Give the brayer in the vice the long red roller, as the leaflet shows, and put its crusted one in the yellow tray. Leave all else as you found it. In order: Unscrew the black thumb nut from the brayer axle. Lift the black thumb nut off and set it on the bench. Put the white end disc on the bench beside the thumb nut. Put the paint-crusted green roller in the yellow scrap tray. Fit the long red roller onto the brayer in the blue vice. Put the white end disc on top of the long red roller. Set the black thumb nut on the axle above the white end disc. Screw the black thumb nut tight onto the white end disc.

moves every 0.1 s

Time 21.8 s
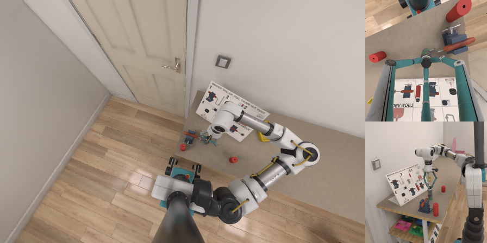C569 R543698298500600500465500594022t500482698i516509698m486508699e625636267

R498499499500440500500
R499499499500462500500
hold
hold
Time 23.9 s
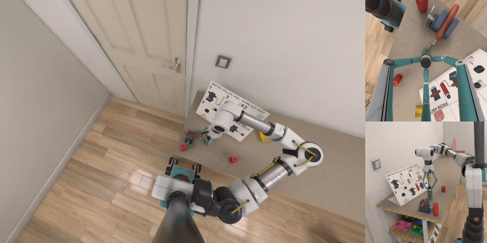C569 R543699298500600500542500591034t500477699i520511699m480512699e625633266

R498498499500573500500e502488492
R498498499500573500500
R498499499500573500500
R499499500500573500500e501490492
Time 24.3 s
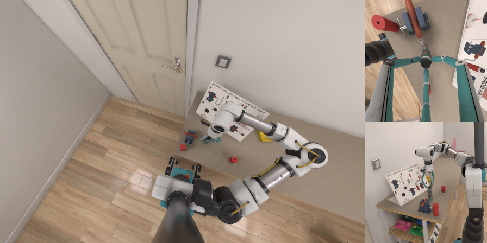C569 R543698298500600500596501529034t500477699i520511699m480512699e624630264

R499499500500573500500
R499499499500573499500
R499499499500573499500e500489494
R499499499500573500500
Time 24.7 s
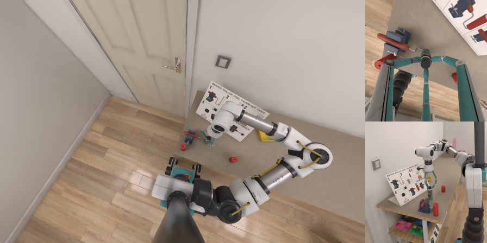C569 R543699299500600500586500449034t500477699i520511699m480512699e624626263

R498499499500574500500e501487491
R499499499500574500500
R498499500500573499500
R498499499500573499500e500487493
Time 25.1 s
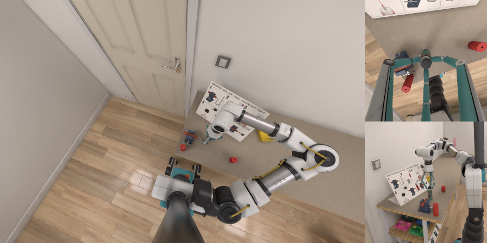C569 R543698298500600500519500402034t500477699i520511699m480512699e623621261

R498499499500573500500
R499499499500573500500
R499499499500573500500e498487492
R499499500500573500500
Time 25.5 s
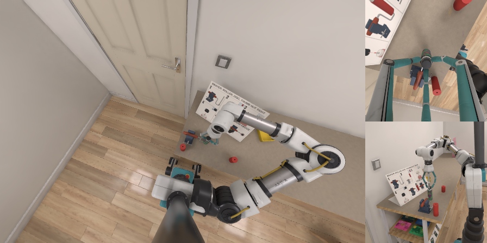C569 R543699298500600500448500414034t500477699i520511699m480512699e622617260

R499498499500573500500
R498498499500573500500e496486493
R499499499500573500500
R498499500500569500500e495483492
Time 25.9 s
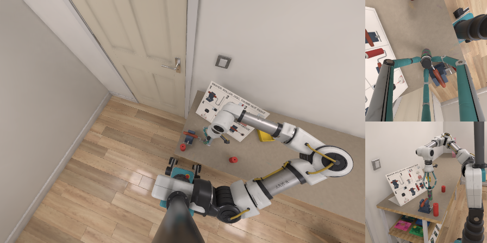C569 R543698298500600500400500491034t500477699i520511699m480512699e620611258

R499499499500550500500
R499499500500528500500
hold
hold
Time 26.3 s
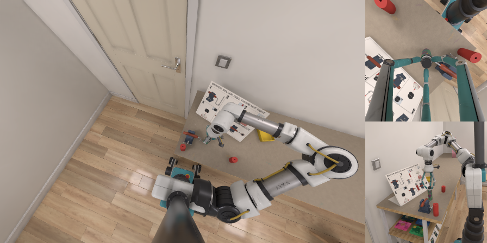C569 R543699298500600500403500525034t500477699i520511699m480512699e619608257

hold
hold
R498499499500498500500t500504500i497498500m504498500
R498499499500496500500
R498499499500494500500t500504500i497498500m503498500
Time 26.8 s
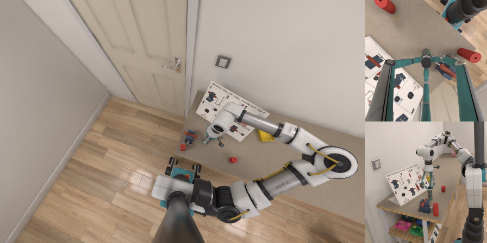C569 R543699298500600500403500523028t500480699i518510699m483510699e619608257

R498499499500490500500t500501500i499500500
R499499499500473499500t500505498i494497498m506496498
R499499499500453499500i493496498
R498499499500438500500t500506499i493495498m507497498
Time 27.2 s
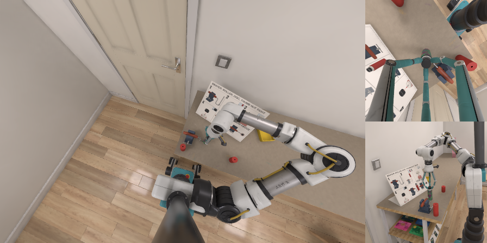C569 R543699298500600500400500505024t500482699i516510699m484509699e620610258

R498499499500431500500t500506499i493494498m509496498e508517503
R499498499500429500500t500508498i491493497m511495497
R499499499500428500500t500508497i490492496m512495496
R499499500500428500500t500510497i489491496m513494495e507516502
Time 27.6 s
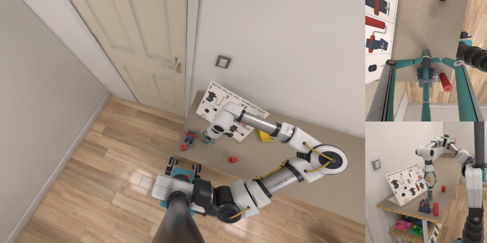C569 R543699298500600500433500426023t500482699i515510699m484508699e622615260

R499499500500428500500t500511496i487490495m515493494
R499498499501428500500t500511497
R498498499501428500500i486489495m517492494e505515502
R499498499500427500500i486489494
